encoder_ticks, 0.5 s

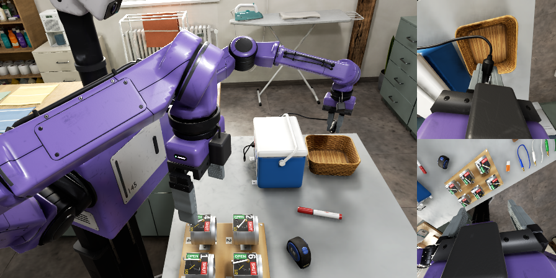R joints 151 41 68 100 4 -130 102, 392 -162 450, 0 0 -100, 0 -100 0, 94. L joints 124 55 34 61 -32 -93 105, 552 544 168, -1 0 -100, 100 -8 -1, 20. Torso joints 832. Base. Camera 571 -471 805, -38 72 -58, 91 42 -7
3772,2513,2819,3186,2093,572,3211,94,3462,2678,2429,2739,1685,990,3248,20,832,0,0,2048

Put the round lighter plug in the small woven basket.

3771,2513,2819,3185,2094,572,3211,94,3414,2671,2410,2734,1672,1074,3270,0,832,0,0,2048
